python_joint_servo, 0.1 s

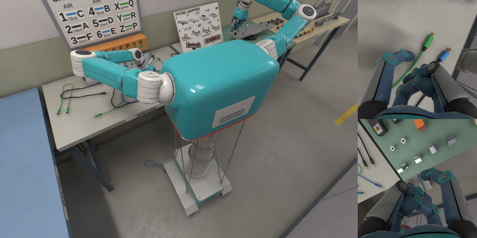R joints 62 95 -36 114 -75 94 19, 401 -404 1118, 19 7 -98, -92 -33 -20, 0, tips 0 17 96, 15 0 123, 0 -16 69, -15 0 123. L joints 79 57 -89 106 -69 49 -51, 415 125 899, -12 -49 -86, -19 -84 50, 0, tips 0 -17 96, 15 0 123, 0 16 69, -15 0 123. Torso joints 448. Base. Camera -424 404 1597, 55 -29 -78, -45 -89 1
right.servo_j([1.074, 1.659, -0.628, 1.984, -1.304, 1.635, 0.333])
right.gripper.move(0.000)
right.move_thumb(0.000, 0.017, 0.096)
right.move_index(0.015, 0.000, 0.123)
right.move_middle(0.000, -0.016, 0.069)
right.move_ring(-0.015, 0.000, 0.123)
left.servo_j([1.383, 1.000, -1.553, 1.847, -1.200, 0.849, -0.885])
left.gripper.move(0.000)
left.move_thumb(0.000, -0.017, 0.096)
left.move_index(0.015, 0.000, 0.123)
left.move_middle(0.000, 0.016, 0.069)
left.move_ring(-0.015, 0.000, 0.123)
torso.move(0.448)
base.move(0.000, 0.000, 0.000)

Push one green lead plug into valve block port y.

right.move_thumb(0.000, 0.023, 0.084)
right.move_middle(0.000, -0.017, 0.077)
left.servo_j([1.352, 0.960, -1.561, 1.813, -1.217, 0.839, -0.918])
left.move_thumb(0.000, -0.024, 0.085)
left.move_middle(0.000, 0.017, 0.076)
